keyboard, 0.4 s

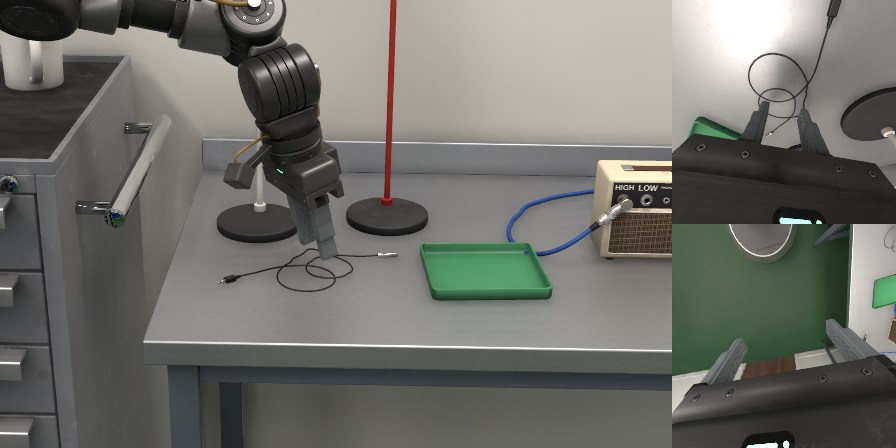R 59 110 729, 0 100 0, 1 0 100, 110. L -15 541 1230, 21 97 12, -50 0 87, 40. Camera 579, 1 39 92, 100 -1 0

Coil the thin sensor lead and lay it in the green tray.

L> a5 f2 w3 k1 q2 j1 z3
